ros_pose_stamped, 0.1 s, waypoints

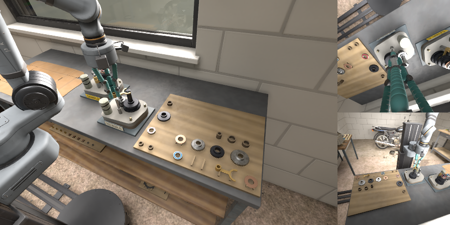R 397 -141 158, -1 0 -100, -28 96 1, 16. Base. Camera 27 -577 557, 63 33 -70, 43 -90 -4
pose: {position: {x: 0.3968, y: -0.1406, z: 0.1583}, orientation: {x: 0.143, y: -0.990, z: -0.003, w: 0.003}}
gripper: {position: 0.0164}
base: {forward: 0.0000, left: 0.0000, turn_left: 0.000}

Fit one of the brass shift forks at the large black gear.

pose: {position: {x: 0.3961, y: -0.1434, z: 0.1466}, orientation: {x: 0.139, y: -0.990, z: -0.004, w: 0.003}}
gripper: {position: 0.0087}
base: {forward: 0.0000, left: 0.0003, turn_left: 0.000}
